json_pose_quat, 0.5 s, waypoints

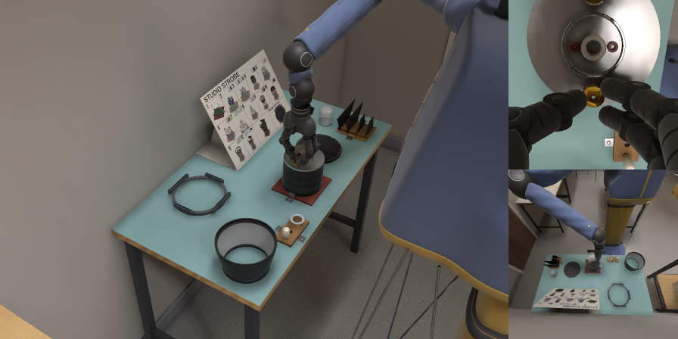R 575 -288 925, 0 0 -100, -100 6 0, 12, tips 0 -18 177, 15 16 178, -15 17 178. Base. Camera -36 996 2070, 40 -65 -65, -85 -52 0
{"arm": {"position": [0.575, -0.288, 0.925], "rotation": [0.001, 0.684, -0.729, -0.002], "gripper": 0.012, "thumb": [0.000, -0.018, 0.177], "index": [0.015, 0.016, 0.178], "middle": [-0.015, 0.017, 0.178]}, "base": [0.000, 0.000, 0.000]}

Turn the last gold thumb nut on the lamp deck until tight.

{"arm": {"position": [0.575, -0.287, 0.924], "rotation": [0.000, 0.942, -0.334, 0.000], "index": [0.015, 0.017, 0.178]}}
